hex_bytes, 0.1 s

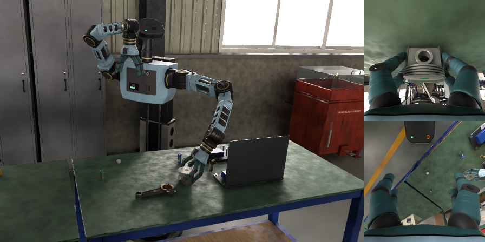R -247 306 1725, 0 100 0, 92 0 -40, 112, tips 19 -66 131, 19 66 131, -19 66 131, -19 -66 131. L 60 712 1420, -54 80 -24, 40 0 -91, 63, tips 19 39 131, 19 -40 131, -19 -41 131, -19 40 131. Base. Camera 1594, 2 31 95, 100 -5 0

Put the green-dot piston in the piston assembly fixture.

8008008008008008000008008008008008008008008008008008008007B37FA7837F38127E890D800800800800800800800800800800800800800800800
